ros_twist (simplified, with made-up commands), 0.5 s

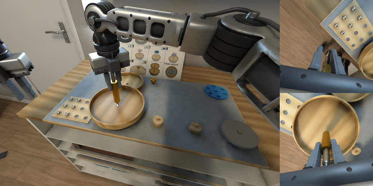R 468 70 159, 0 0 -100, 46 -89 0, 23. L 419 340 170, -1 0 -100, 31 -95 0, 20. Base. Camera 124 -4 422, 75 -4 -66, -5 -100 0

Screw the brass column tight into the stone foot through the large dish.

right_twist: {linear: {x: -0.002, y: -0.001, z: -0.030}, angular: {x: 0.00, y: 0.00, z: 0.00}}
right_gripper: {position: 0.011}
left_twist: {linear: {x: 0.000, y: 0.000, z: 0.000}, angular: {x: 0.00, y: 0.00, z: 0.00}}
left_gripper: {position: 0.020}
cmd_vel: {linear: {x: 0.000, y: 0.000}, angular: {z: 0.000}}
